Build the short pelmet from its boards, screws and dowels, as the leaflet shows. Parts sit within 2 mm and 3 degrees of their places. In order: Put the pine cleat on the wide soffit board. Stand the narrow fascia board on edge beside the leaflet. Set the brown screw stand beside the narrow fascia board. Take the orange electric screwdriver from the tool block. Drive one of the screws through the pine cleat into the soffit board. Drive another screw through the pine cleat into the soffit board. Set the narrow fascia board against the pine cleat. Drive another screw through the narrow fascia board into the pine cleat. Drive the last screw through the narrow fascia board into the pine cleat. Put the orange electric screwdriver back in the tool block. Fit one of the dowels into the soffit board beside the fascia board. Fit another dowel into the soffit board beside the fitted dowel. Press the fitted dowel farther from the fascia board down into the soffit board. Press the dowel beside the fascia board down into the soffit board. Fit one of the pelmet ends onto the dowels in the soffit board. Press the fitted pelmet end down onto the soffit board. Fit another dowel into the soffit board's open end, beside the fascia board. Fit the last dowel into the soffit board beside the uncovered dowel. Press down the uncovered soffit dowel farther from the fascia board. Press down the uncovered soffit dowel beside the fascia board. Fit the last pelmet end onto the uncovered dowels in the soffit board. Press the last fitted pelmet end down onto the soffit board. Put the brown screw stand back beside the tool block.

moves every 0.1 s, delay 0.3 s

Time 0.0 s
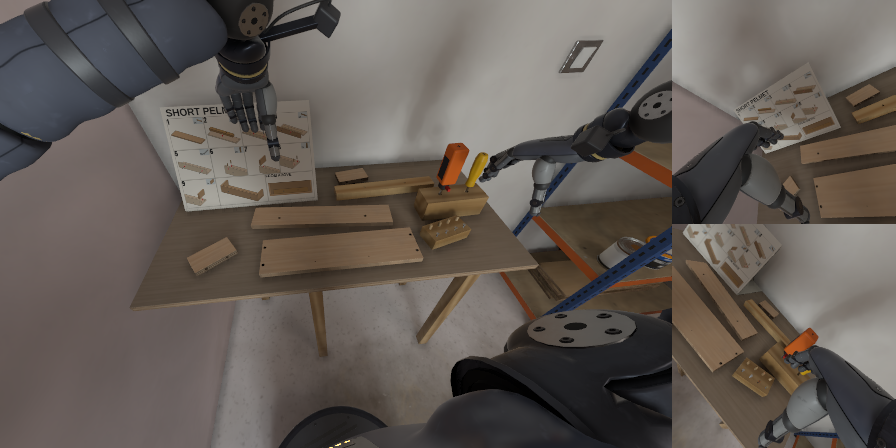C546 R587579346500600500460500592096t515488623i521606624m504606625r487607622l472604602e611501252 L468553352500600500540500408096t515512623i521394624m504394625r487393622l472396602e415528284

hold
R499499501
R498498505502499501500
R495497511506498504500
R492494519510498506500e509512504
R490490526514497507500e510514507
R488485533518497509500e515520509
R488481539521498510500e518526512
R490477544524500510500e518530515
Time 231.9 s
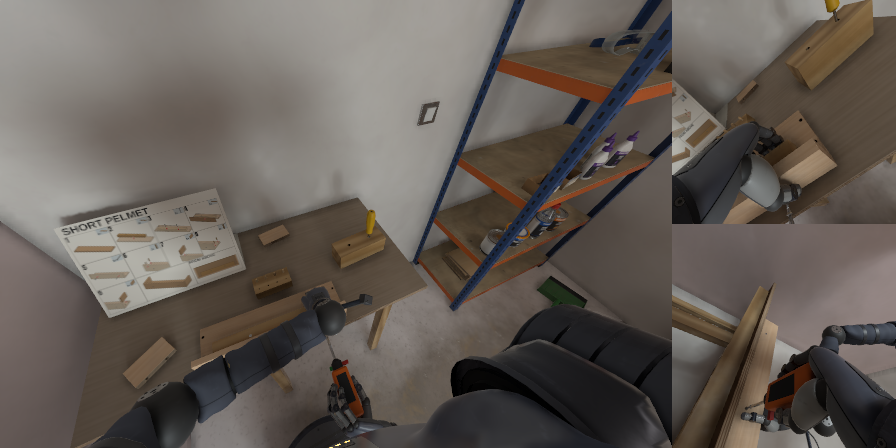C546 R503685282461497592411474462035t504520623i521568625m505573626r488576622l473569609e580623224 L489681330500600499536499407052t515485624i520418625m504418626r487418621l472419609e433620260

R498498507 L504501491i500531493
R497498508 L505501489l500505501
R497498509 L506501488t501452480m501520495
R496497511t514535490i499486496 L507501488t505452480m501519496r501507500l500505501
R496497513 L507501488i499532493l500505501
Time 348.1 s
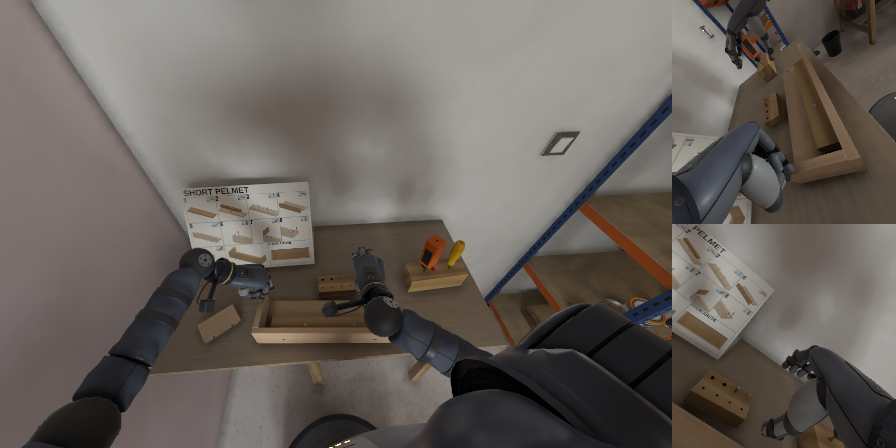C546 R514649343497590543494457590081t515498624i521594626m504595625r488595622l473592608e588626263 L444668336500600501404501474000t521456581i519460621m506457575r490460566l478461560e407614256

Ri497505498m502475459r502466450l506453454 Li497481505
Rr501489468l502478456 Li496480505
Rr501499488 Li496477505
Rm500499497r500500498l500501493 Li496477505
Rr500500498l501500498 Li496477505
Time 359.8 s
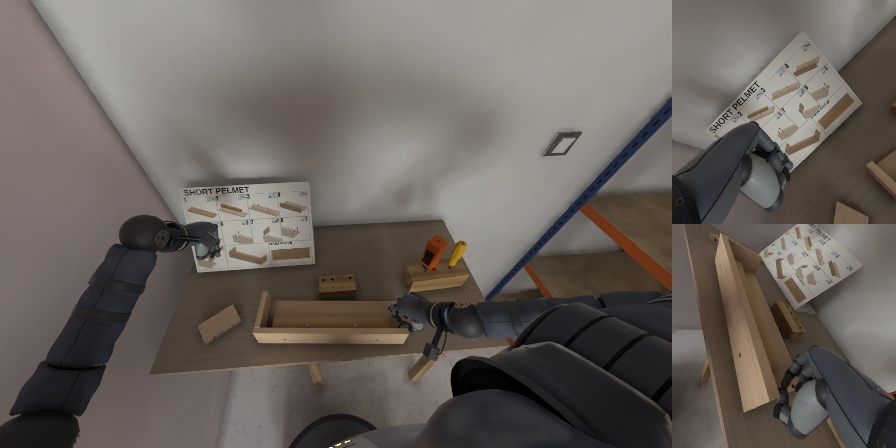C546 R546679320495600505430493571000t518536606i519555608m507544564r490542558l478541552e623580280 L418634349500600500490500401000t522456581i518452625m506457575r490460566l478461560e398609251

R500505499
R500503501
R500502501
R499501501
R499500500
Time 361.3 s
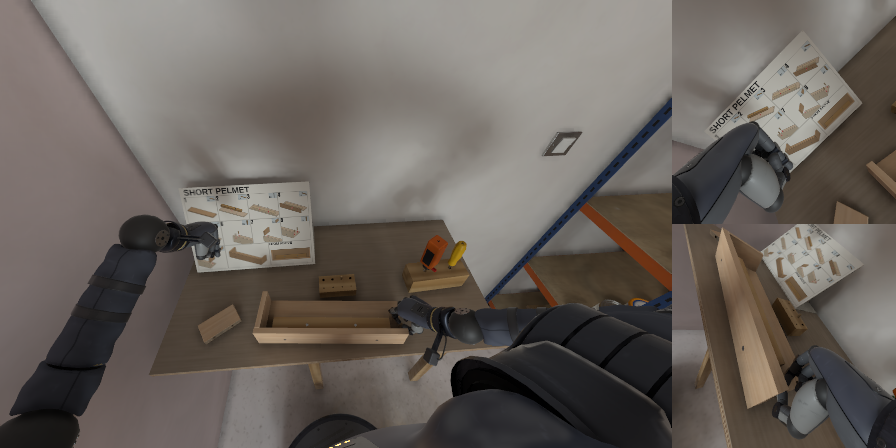C546 R547683320494600507430491571000t519536606i519554608m507544564r490542558l478541553e622584277 L418634349500600500490500401000t522456581i518452625m506457575r490460566l478461560e398609251

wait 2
Rt499501500i500498499
Rt500499500i500499500
Rt500498500i500502500
Rt501497500i500503500
Rt500496501i499504500
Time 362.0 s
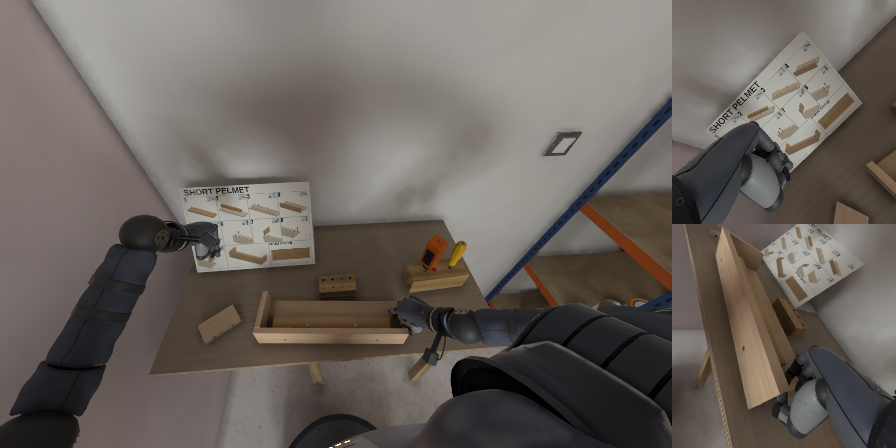C546 R546683320494600507430491571000t519535606i519555608m507544564r490542558l478541553e622584277 L418634349500600500490500401000t522456581i518452625m506457575r490460566l478461560e398609251

Rt500495500i499507500m500500503r500500502l500500502
Rt499498500m500499506l500500503
Rm500499507r500497504
Rm500500506r500498504l500500503
Rt499500500m500500504r500500503
Rr500501503
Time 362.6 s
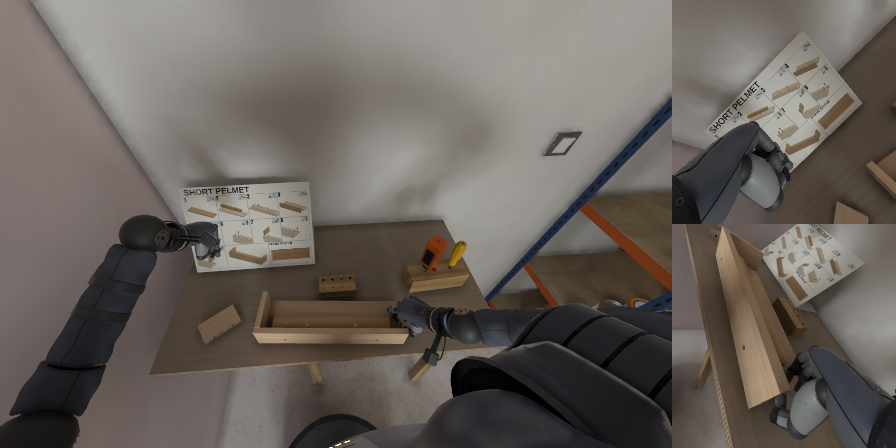C546 R546683320494600507430491571008t519530606i518563608m507543569r490542560l478541555e622585277 L418634349500600500490500401000t522456581i518452625m506457575r490460566l478461560e398609251

Rm500500502r500500502l500500501
Rr500500502
hold
Rr500500501l501499501
R500496500i500501500
R500490499
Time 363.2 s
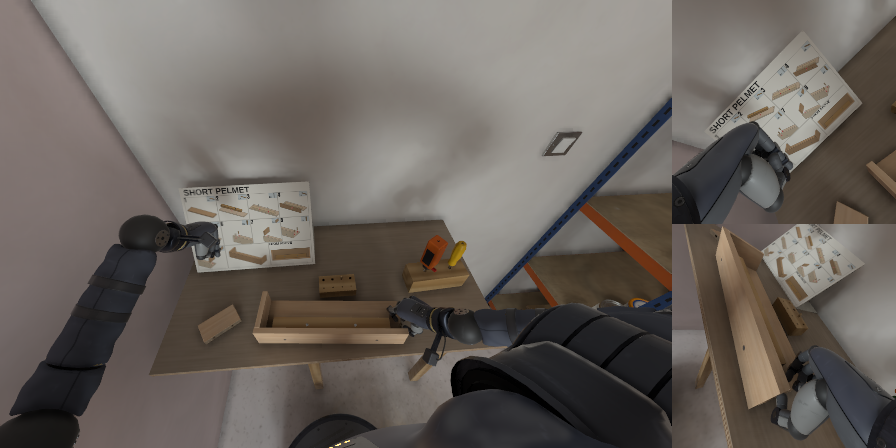C546 R546683320494600507430491571008t518530606i518563608m507543574r490541565l478541558e622585277 L418634349500600500490500401000t522456581i518452625m506457575r490460566l478461560e398609251

R500482500l500499501
R499473501
R492474507500498500500
R479482518499494499500l501500501e493497521
R469489528499492498500e488513521
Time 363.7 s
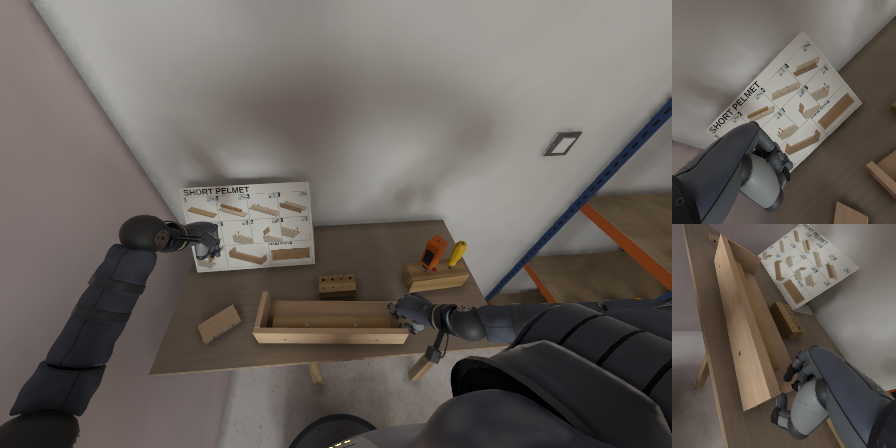C546 R546676320494600507430491571008t518530606i518564608m507543574r490541566l478539559e624577280 L418634349500600500490500401000t522456581i518452625m506457575r490460566l478461560e398609251

R466494531499491498500e484522520
R465497531498490499500e480526521
R462496533498489499500e476525525
R459495534499489498500e471523530
R458495535499489498500
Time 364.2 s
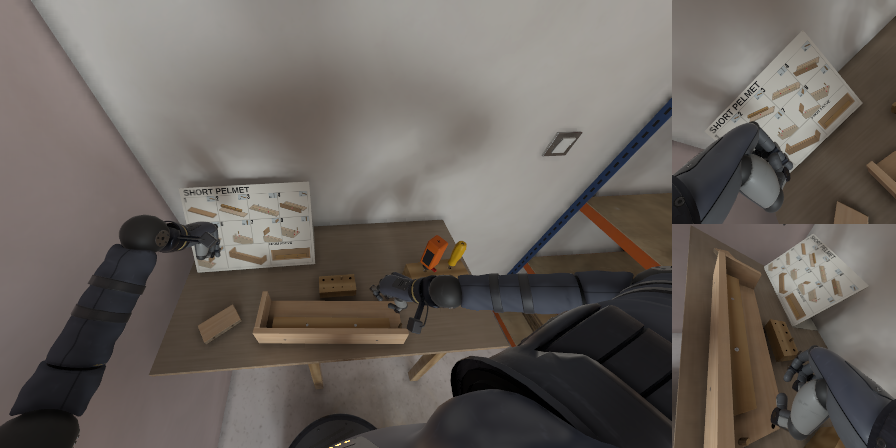C546 R531670334496600504420494560009t518530606i518564608m507543574r490541566l479539560e617584291 L418634349500600500490500401000t522456581i518452625m506457575r490460566l478461560e398609251

R459496536499489498500
R460497535499489498500
R465501530499490499500
R479511518500494499500
R493518507
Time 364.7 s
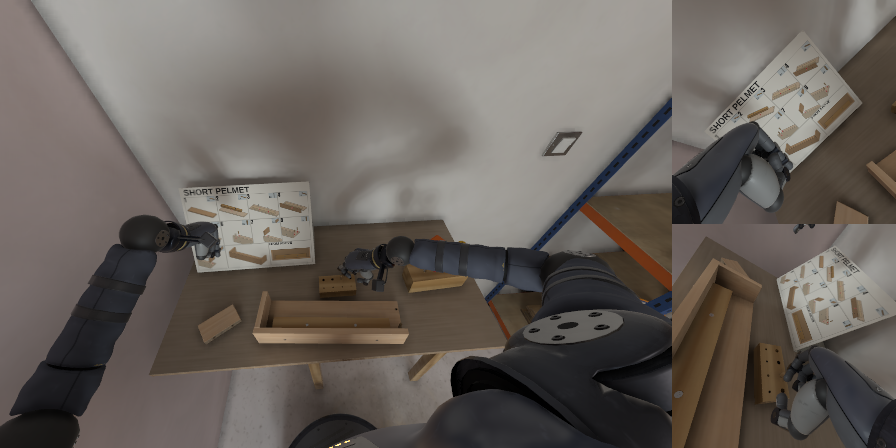C546 R509669353499600500409500542009t518530606i518564608m507543574r490541566l479539560e598595308 L418634349500600500490500401000t522456581i518452625m506457575r490460566l478461560e398609251

R499513501
R501504499
hold
hold
R500505500
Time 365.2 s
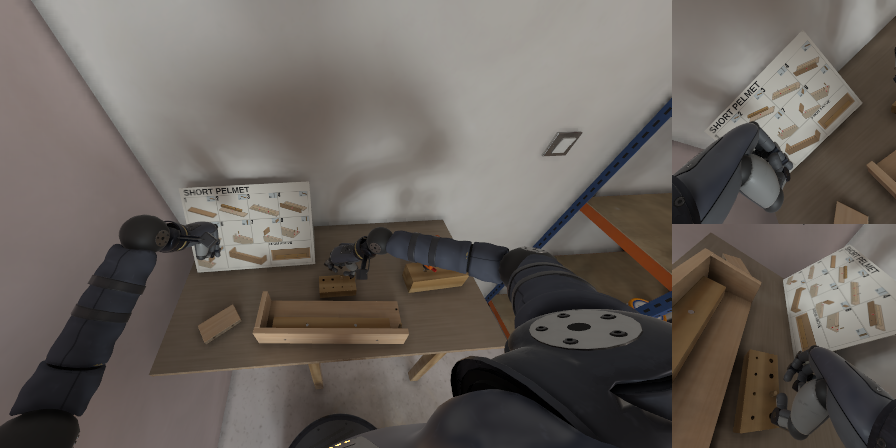C546 R503674358500600500407501537009t518530606i518564608m507543574r490541566l479539560e589600312 L418634349500600500490500401000t522456581i518452625m506457575r490460566l478461560e398610251

R500510500500500501500
R500512500
R501511500
R501509500
R499508500
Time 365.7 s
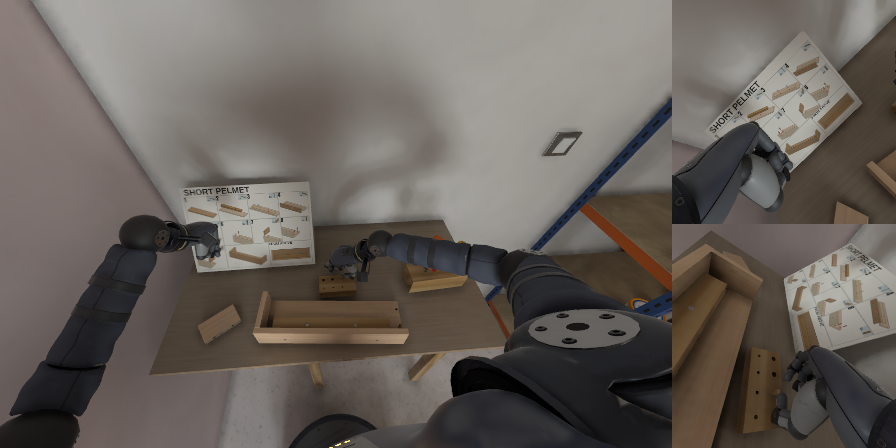C546 R503678358500600500407500537009t518530606i518564608m507543574r490541566l479539560e589601311 L418634349500600500490500401000t522456581i518452625m506457575r490460566l478461560e398609251

R499505500
hold
hold
Rt500505500i500495500
hold
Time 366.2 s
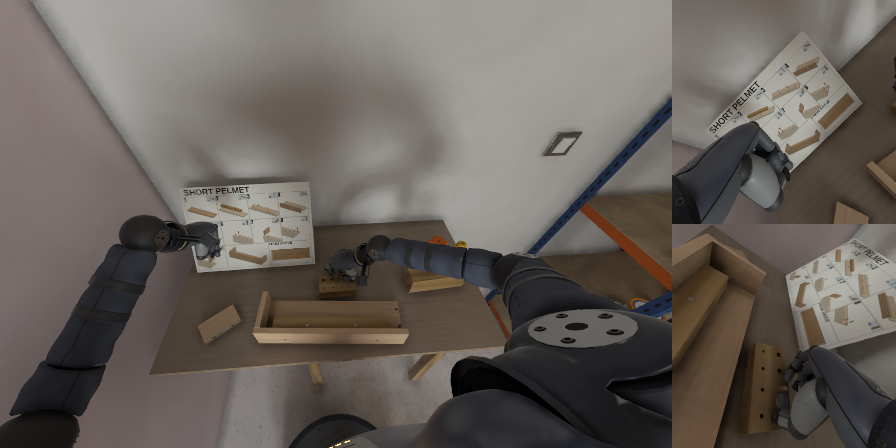C546 R503681358500600500407500537009t518530606i518564608m507543574r490541566l479539560e587602311 L418634349500600500490500401000t522456581i518452625m506457575r490460566l478461560e398609251

Ri501495500
Ri501495500
Ri501495500
Rt500501500i500495500
Rt500502500i500495500
Rt500500499i500499499
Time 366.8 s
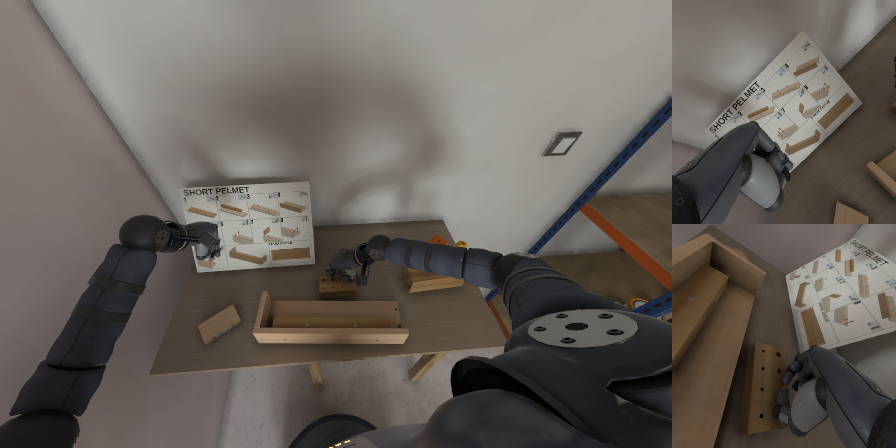C546 R503681358500600500407500537000t518535606i519556608m507543574r490541566l479539560e587602311 L418634349500600500490500401000t522456581i518452625m506457575r490460566l478461560e398609251

Rt501502498i501497498m500500497r500500498l500500498
Rr500500497
Rt501504498i501496498m500500497l501500497
Rt500504499m500500497r500500497l501500497
Rm500500497r500500497
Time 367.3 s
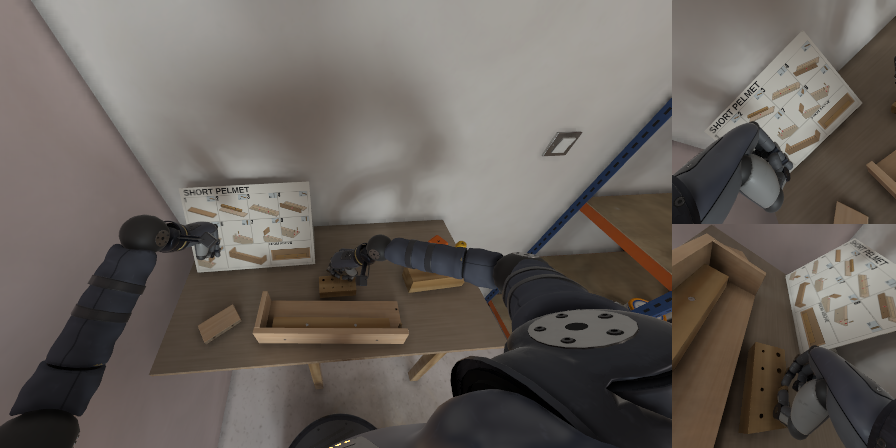C546 R503681358500600500407500537000t518535606i519555608m507544572r490541564l479539558e587602311 L418634349500600500490500401000t522456581i518452625m506457575r490460566l478461560e398609251

Rm500500497l500500498
Rm500500497r500500497l500500498
R500498500
R500495500m500500497r500501498l500501498
R500492500
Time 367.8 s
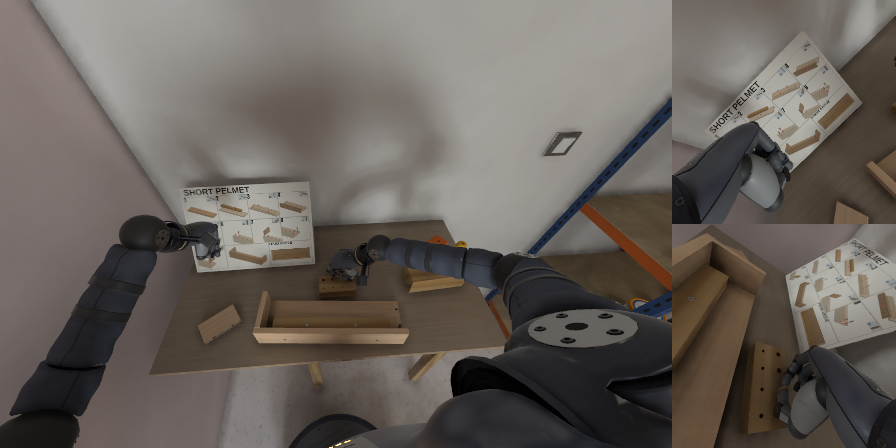C546 R503681358500600500407500537000t518536606i519554608m507544568r490540560l479539555e587602311 L418634349500600500490500401000t522456581i518452625m506457575r490460566l478461560e398609251

R500491500
R500489500m500501499r500501499l500501499
R500485500
R507483496
R519485489500499501500
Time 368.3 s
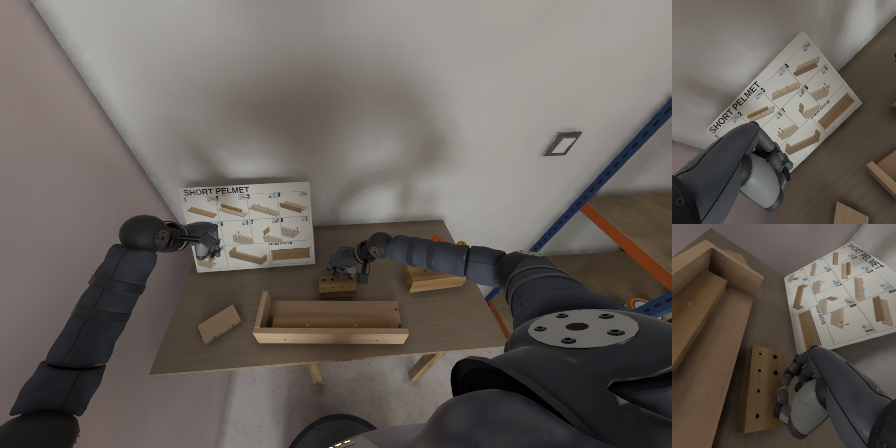C546 R503676358499600500407500537000t518536606i519554608m507544565r490542558l478541553e589601311 L418634349500600500490500401000t522456581i518452625m506457575r490460566l478461560e398609251

R531491483
R539497478500500501500
R542500476501500502500
R543501476501499502500
R543501476500499502500
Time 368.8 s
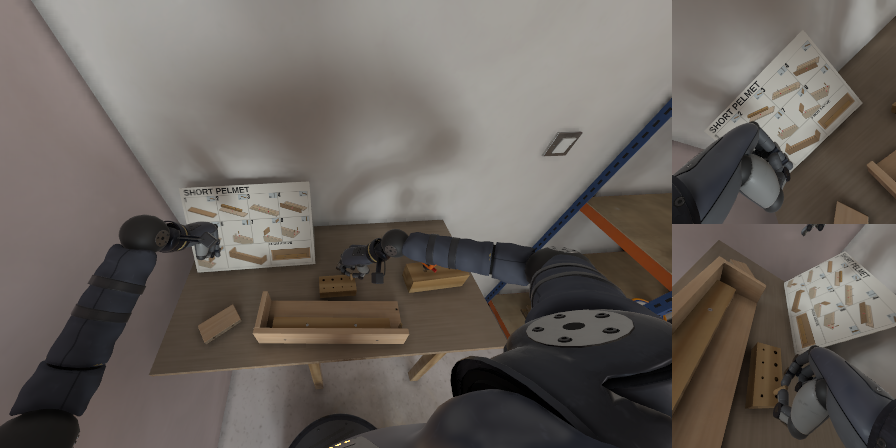C546 R515671352498600500407498537000t518536606i519554608m507545564r490542558l478541552e602592306 L418634349500600500490500401000t522456581i518452625m506457575r490460566l478461560e398609251

R543501476500499502500
R540504477
R536509479500499501500
R527514485500500501500
R513518494
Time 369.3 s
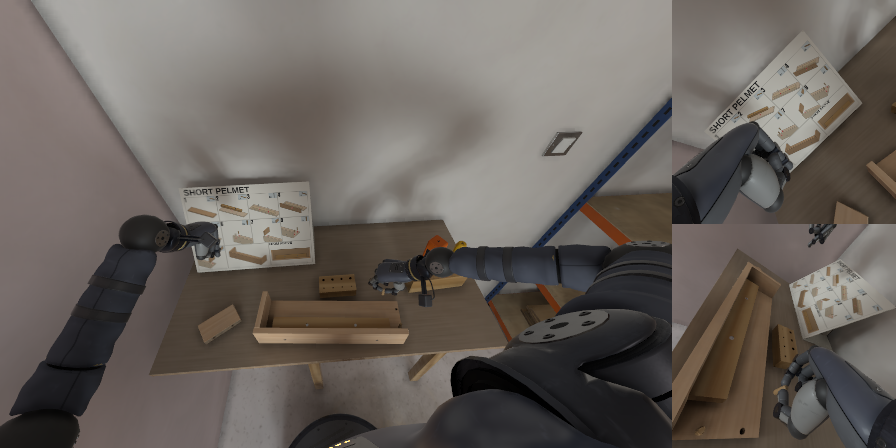C546 R539671338495600502407494535000t518536606i519554608m507545564r490542558l478541552e617576297 L418634349500600500490500401000t522456581i518452625m506457575r490460566l478461560e398609251

R502516499
R499508500
hold
hold
R500503500501499501500
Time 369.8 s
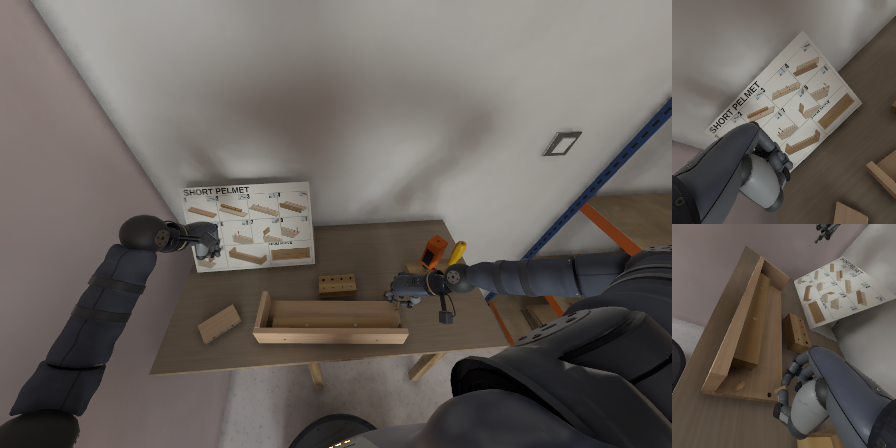C546 R546679334494600502407494535000t518536606i519554608m507545564r490542558l478541552e618577294 L418634349500600500490500401000t522456581i518452625m506457575r490460566l478461560e398609251

R501507501501499503500
R501509500500500503500
R500507500500500502500
R500505500501500501500
R500504500
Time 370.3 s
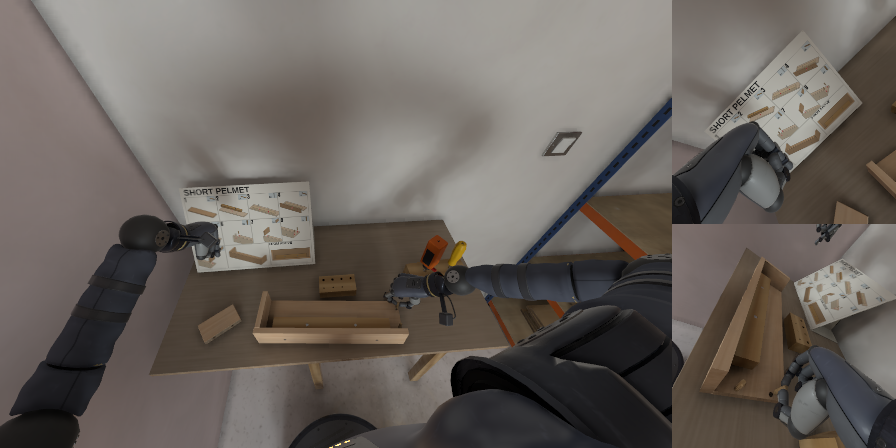C546 R546681335491600503407490535000t518536606i519554608m507545564r490542558l478541552e618581291 L418634349500600500490500401000t522456581i518452625m506457575r490460566l478461560e398609251

hold
R499501501
R499501500
R499500499
R500500499
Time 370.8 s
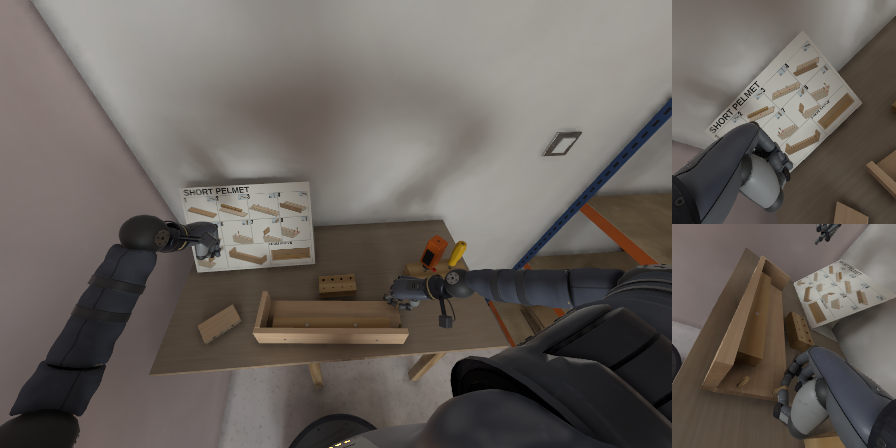C546 R546683335490599503407489535000t518536606i519554608m507545564r490542558l478541552e617583290 L418634349500600500490500401000t522456581i518452625m506457575r490460566l478461560e398609251

R501500499
hold
R501500500
hold
R500501500
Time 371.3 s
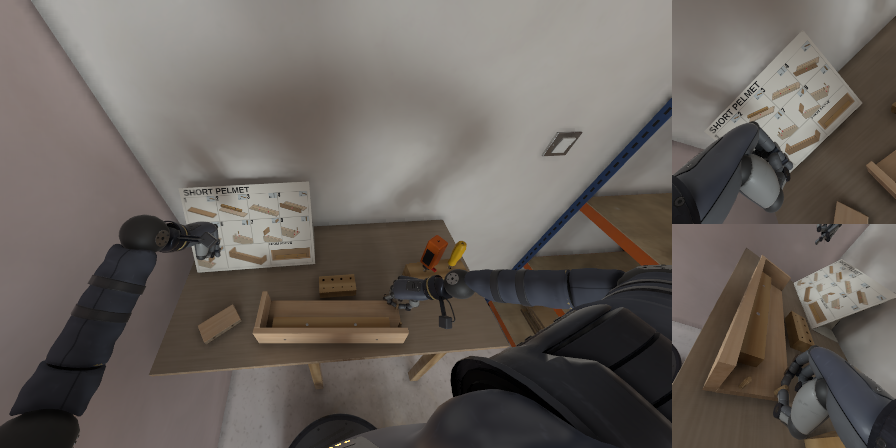C546 R546683335490599503407489535000t517536606i519554608m507545564r490542558l478541552e618583290 L418634349500600500490500401000t522456581i518452625m506457575r490460566l478461560e398609251

R500502500
R500502500
hold
hold
Rt501502499i500498499
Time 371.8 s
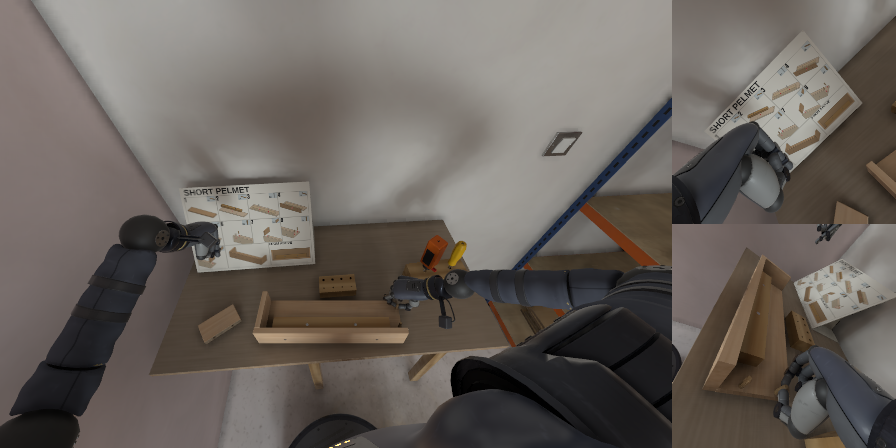C546 R546683335490599503407489535000t518536606i519555608m507545564r490542558l478541552e617583290 L418634349500600500490500401000t522456581i518452625m506457575r490460566l478461560e398609251

Rt500500501i500499500
Rt500498500i500501500
Rt500497500i500503500
Rt500496501i500504500
Rt500494501i499508500m500499502r500500502l500500502
Rt500497500m500499505r500499504l500500503
Ri499504500m500500506l500500503
Rm500500506r500500504l501498504
Rm500500505r500501503
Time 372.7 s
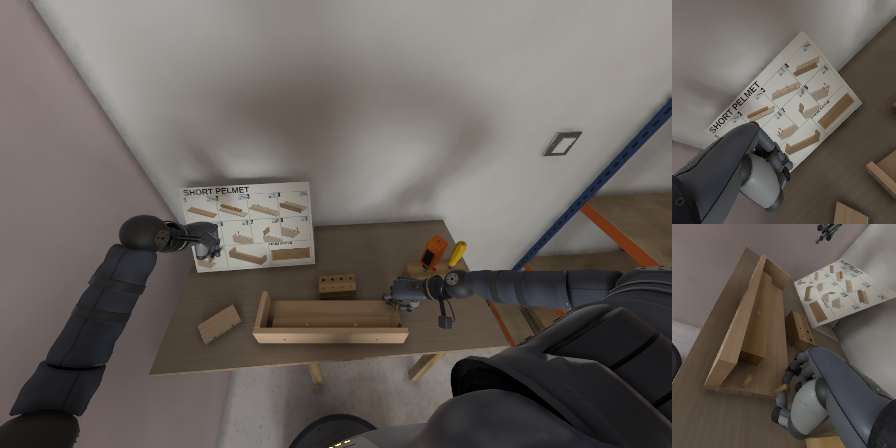C546 R546684335490599503407489535008t517530607i518562608m507544566r490541559l478541554e617584290 L418634349500600500490500401000t522456581i518452625m506457575r490460566l478461560e398609251

Rr500500502l501499503
Rr500500502l500500502
Rl500500502
Rr500499501
Rr500499501
R500497500
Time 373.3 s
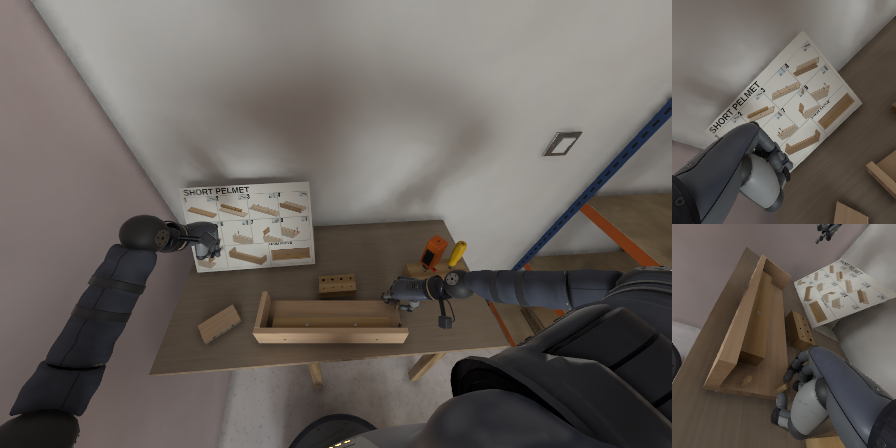C546 R546684335490599503407489535008t518530606i518563608m507544574r490541565l479539560e617584290 L418634349500600500490500401000t522456581i518452625m506457575r490460566l478461560e398609251

R500492499
R500486499
R500480500
R500478500
R500479500
R500485500
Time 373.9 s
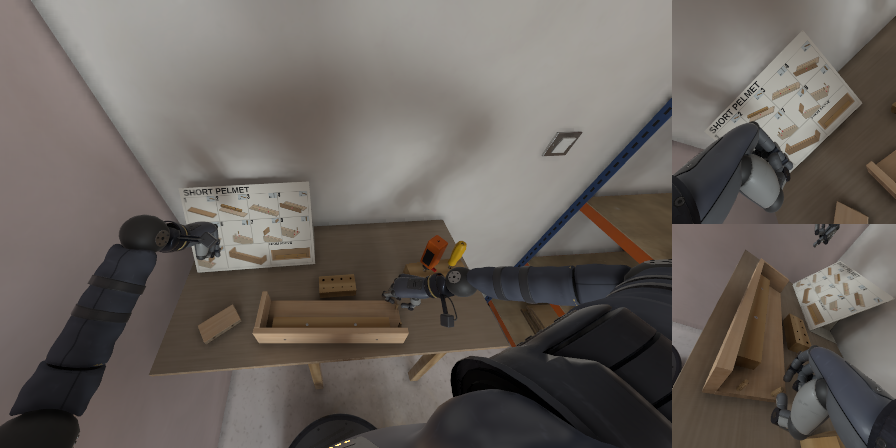C546 R546678335490599504407489535008t518530606i518563608m507544574r490540566l479539560e619578291 L418634349500600500490500401000t522456581i518452625m506457575r490460566l478461560e398609251

R500493500
hold
hold
Ri500501500
Rt512506503i499508504m499500507r500500502
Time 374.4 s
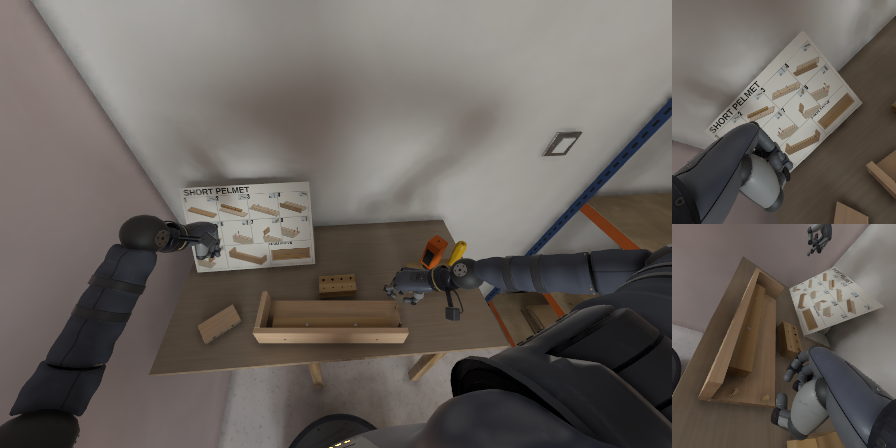C546 R546671335490599503407489535008t518530606i518563608m507544574r490540566l479539560e620572292 L418634349500600500490500401000t522456581i518452625m506457575r490460566l478461560e398609251

Rt535522500i499537510m498510532r499500517l500499506
Rt546540489i502561502m497553551r496526548l497507529
Rt536553475i505563488m498597530r492578547l488541544
Rt509554467i508541483m500599496r493598517l480577523
Rt492539473i507518488r496577488l482573500
Rt492519484i505506495m501512492l493537490
Rt492504499i499493507m500492506r500510492l499510493
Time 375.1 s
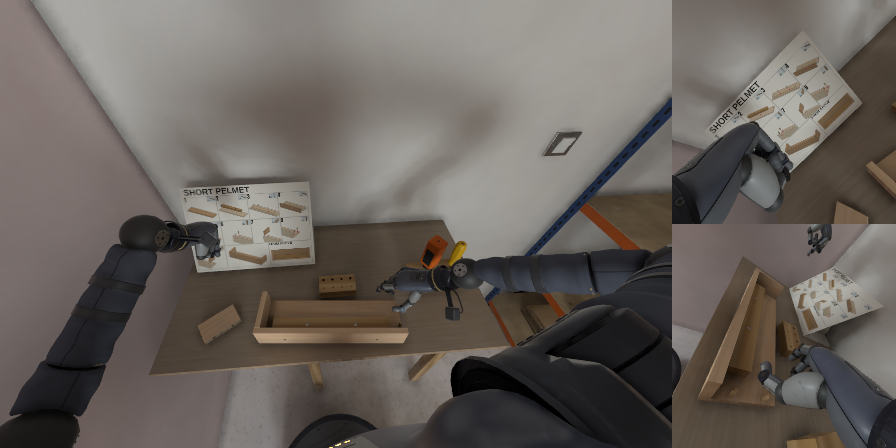C546 R546671335490599503407489535032t568574594i520629609m503613626r485586621l471558600e620572292 L418634349500600500490500401000t522456581i518452625m506457575r490460566l478461560e398609251

Rt496486510i492463524m499455520r501481512l501494504
Rt488470515i490431527m500414500r503433515l506465511
Rt478458509i495421515m502409464r507405483l515430493
Rt468454497i499446502m502441454r506424450l516433466
Rt475468496i501477497r505465450l507460459
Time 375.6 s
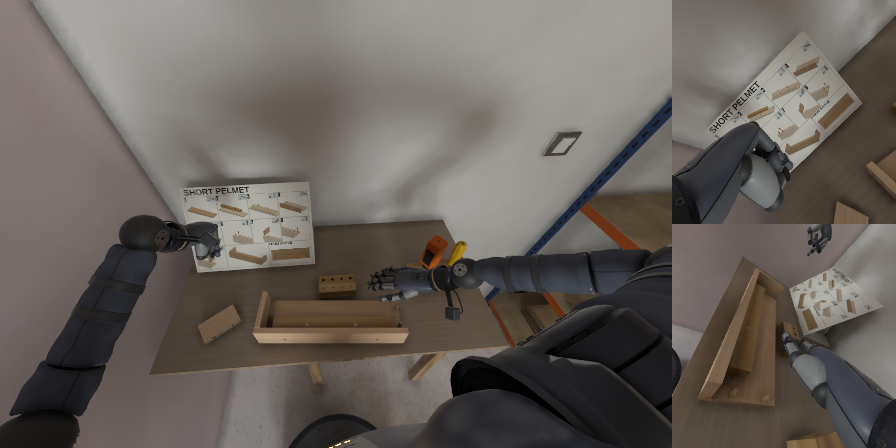C546 R546671335490599503407489535010t556596581i520620617m504622622r483630610l460612595e620572292 L418634349500600500490500401000t522456581i518452625m506457575r490460566l478461560e398609251

Rt485485496i500495499m501497490l504490474
Rt493497497i500497499m501499494r500500493l504500493
Rt498498498i500496499m500500494r500500498l501500495
R500500499499500497500t499498499i500498499m500500496
R500500498498500494500t499498499i500498500
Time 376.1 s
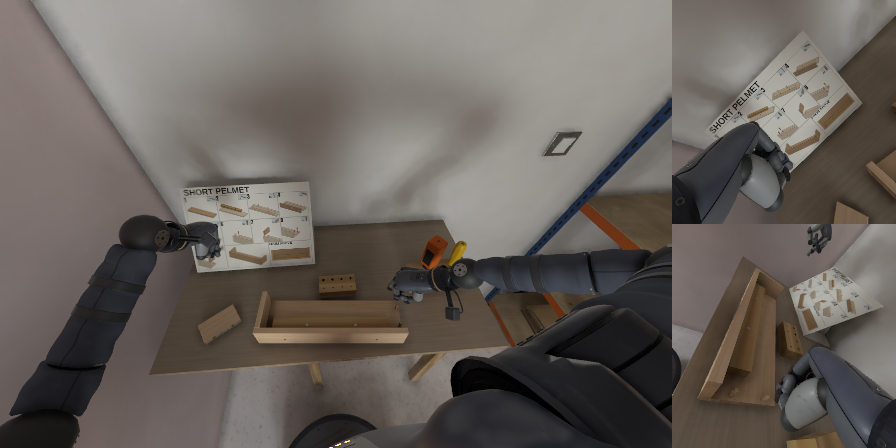C546 R546671335490599503407489535000t523546583i517552626m506544579r490540567l476538564e620572292 L418634349500600500490500401000t522456581i518452625m506457575r490460566l478461560e398609251

R500500498498500494500
R500500498498500494500
Rt500500499
hold
R500500499
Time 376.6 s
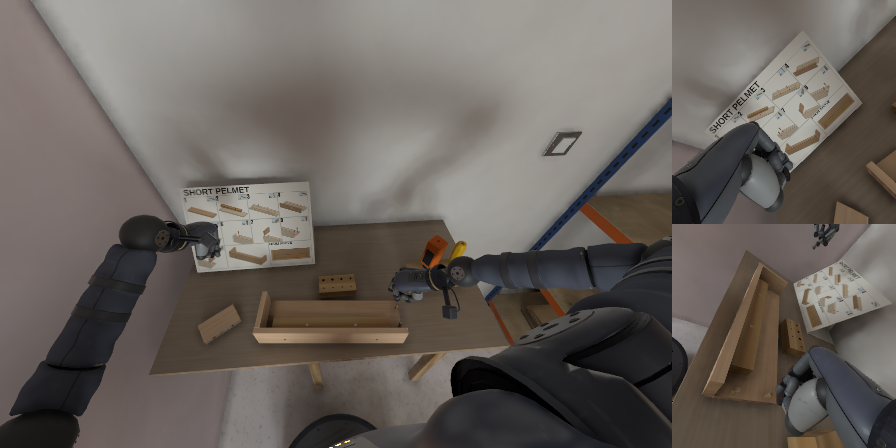C546 R546672334498600501406497535000t521544581i517548624m506544575r490540566l477538560e619570295 L418634349500600500490500401000t522456581i518452625m506457575r490460566l478461560e398609251

hold
R500501500
R500506500
R500511501e496507504
R500512501
R500509501500500499500
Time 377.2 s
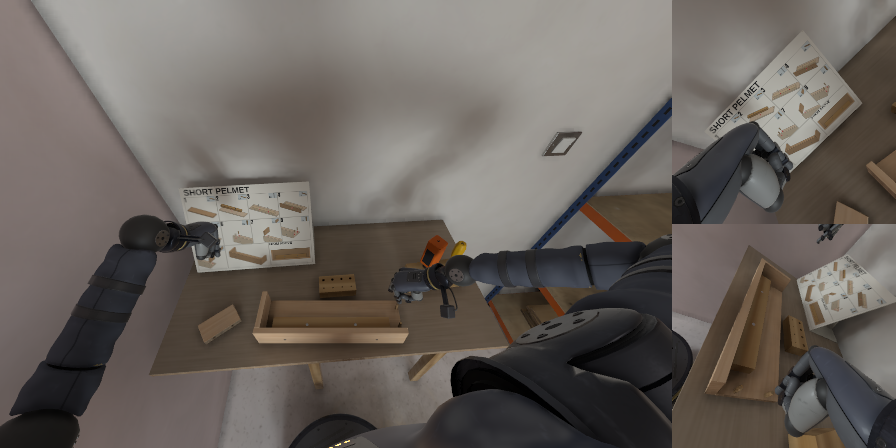C546 R547672334500600500406499535000t521544580i517547624m506544575r490540566l477538560e619571295 L418634349500600500490500401000t522456581i518452625m506457575r490460566l478461560e398609251

R500509500
R501509500
R502511499
R502513499
R503515499499500500500
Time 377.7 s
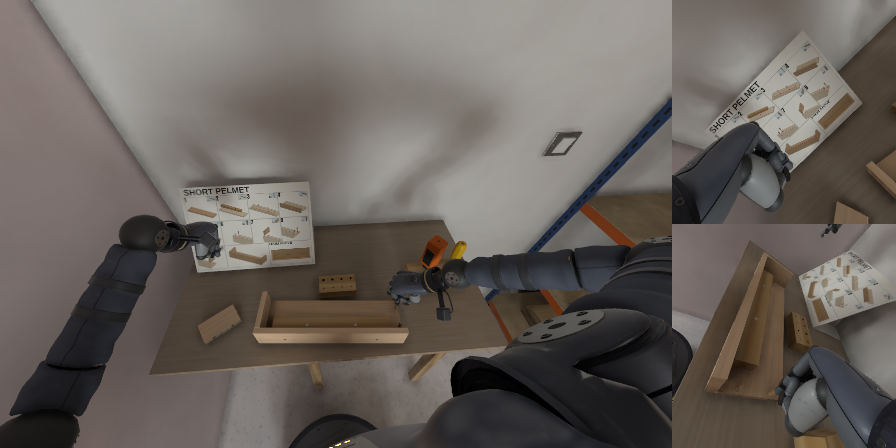C546 R546677334500600500406500535000t521544580i518545624m506544575r490540566l477538560e617575296 L418634349500600500490500401000t522456581i518452625m506457575r490460566l478461560e398609251

R503516498i499506502
R505516497i499508503
R505516497i498510503
Ri498511504
Ri498512504
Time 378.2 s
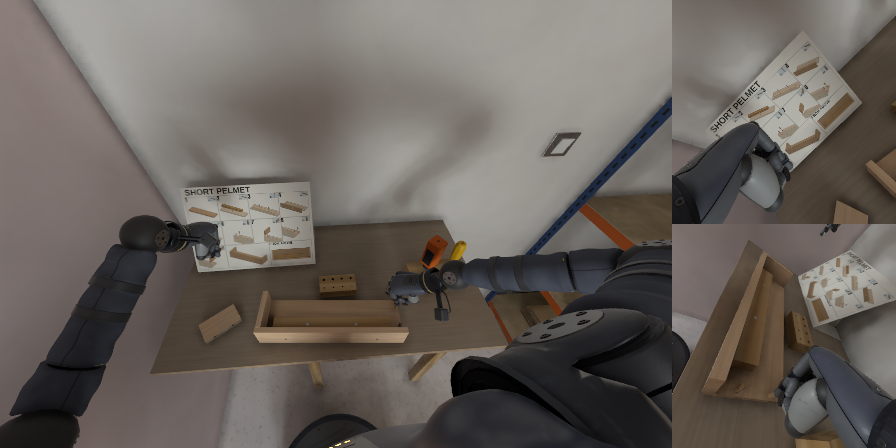C546 R546678336499600501406499535000t521543581i518541622m506544575r490540566l477538560e617576297 L418634349500600500490500401000t522456581i518452625m506457575r490460566l478461560e399610252

Ri498513504
Ri498514504
Ri497515505
R505515497i497515505
R505507497i497516505
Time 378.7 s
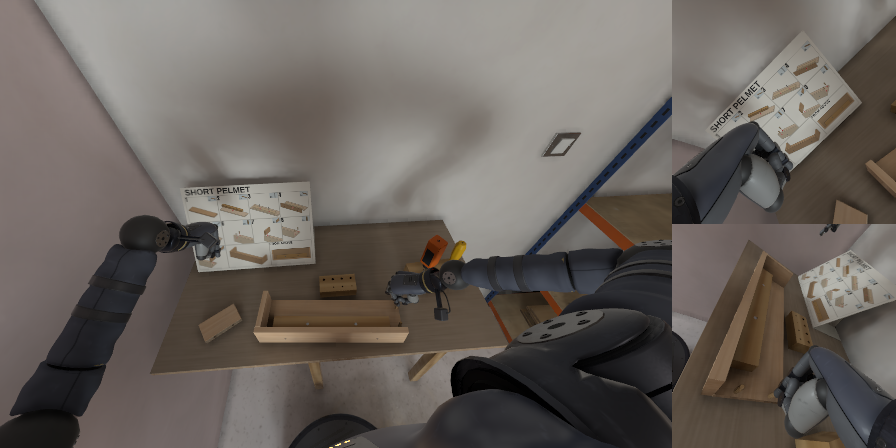C546 R546678336499600501406499535000t521543581i518541622m506544575r490540566l477538560e617576298 L418634349500600500490500401000t522456581i518452625m506457575r490460566l478461560e399610252

R505497497i498514504
R502489494i498513504
R500482490i500502500
R499486479i500496499
R499495472i501494498
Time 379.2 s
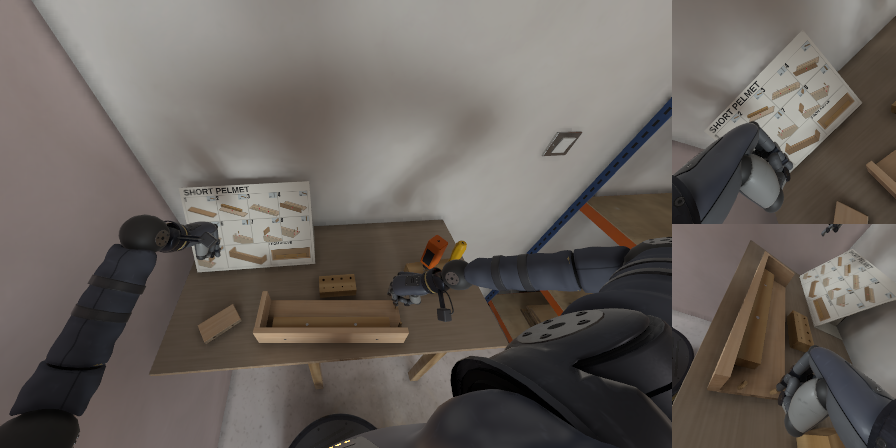C546 R546674332500600500406500535000t521544580i516555626m506544575r490540566l477538560e618573295 L418633349500600500490500401000t522456581i518452625m506457575r490460566l478461560e398609250

R500502473i501496499
R500506479
R500510489
R500511496
R499510499
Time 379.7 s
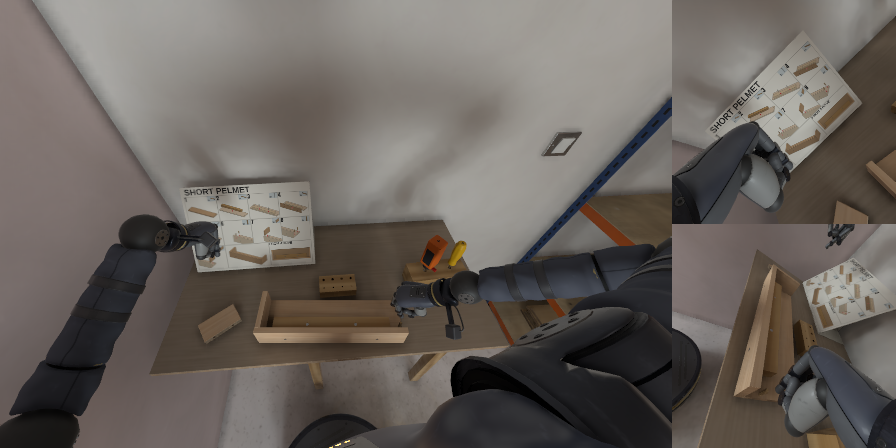C546 R546674320500600500406500535000t521544580i517549625m506544575r490540566l477538560e621568293 L418633349500600500490500401000t522456581i518452625m506457575r490460566l478461560e398609251

R500509499
R501510499
R502512499
R502514499i499502501
R503516498i499504501
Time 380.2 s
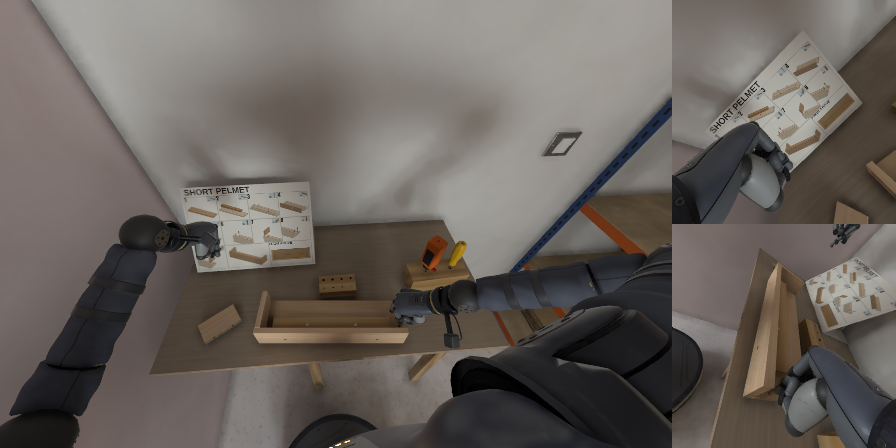C546 R546678321499600500406499535000t521544580i518545624m506544575r490540566l477538560e620572293 L418634349500600500490500401000t522456581i518452625m506457575r490460566l478461560e398610251

Ri499505502
R506514497i499505502
Ri499506502
Ri498507502
Ri498508503
